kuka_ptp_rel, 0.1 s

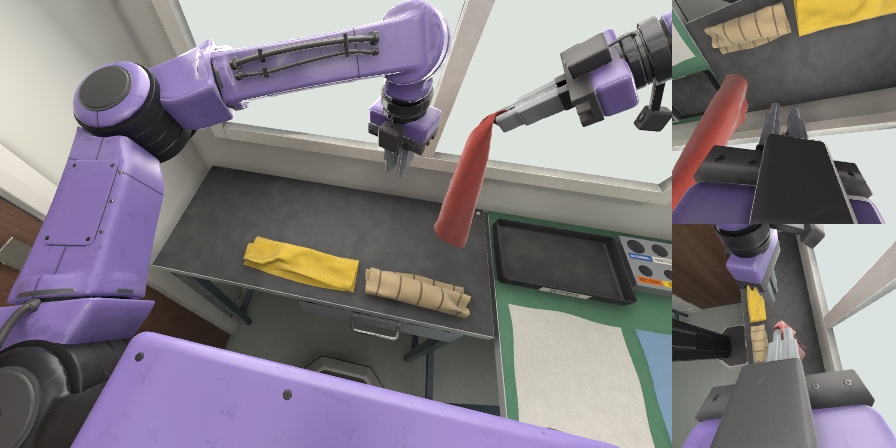R joints 137 55 59 96 -8 -82 -36, 509 -160 1214, 7 67 -74, 100 -1 7, 2. L joints 105 17 92 88 -42 -110 -98, 491 -21 1104, 6 -9 -99, 43 90 -6, 14. Torso joints 776. Base. Head 12 58. Camera 118 14 1477, 52 11 -85, 21 -98 0

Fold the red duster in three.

R: GRIP(0.0)
L: PTP_REL {A1 0.65, A2 0.14, A3 0.13, A4 -0.22, A5 0.89, A6 -0.58, A7 0.04}
